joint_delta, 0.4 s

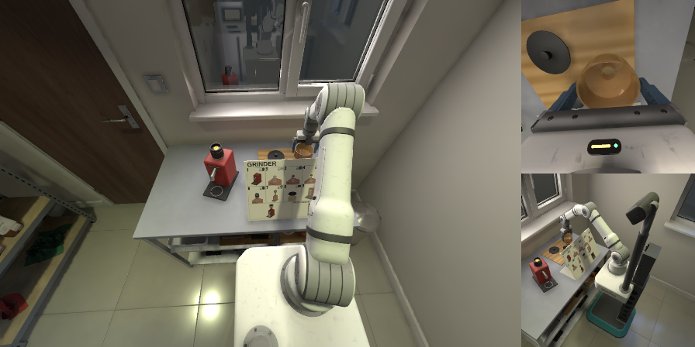R joints 12 52 80 0 48 -8, 683 -133 922, -1 0 -100, -7 -100 0, 110. Torso joints 575. Base. Camera -1 146 1600, 62 -3 -78, -5 -100 0

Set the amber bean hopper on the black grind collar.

R500500500500500500490
